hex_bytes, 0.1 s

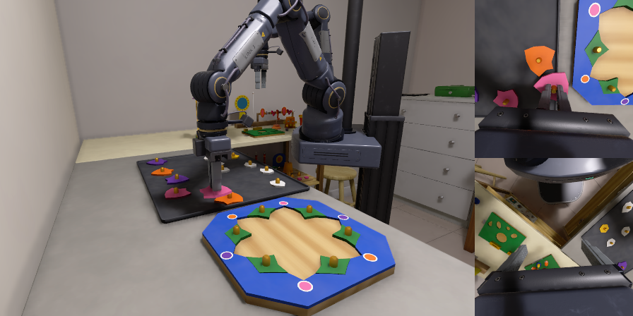R 108 23 1301, 0 100 0, -30 0 -95, 110. L -57 235 604, 0 100 0, 36 0 -93, 11. Base. Camera 304, -1 27 96, 100 2 0

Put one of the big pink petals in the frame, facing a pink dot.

80080080080080080000084284C8027F77F671BFF7800800800
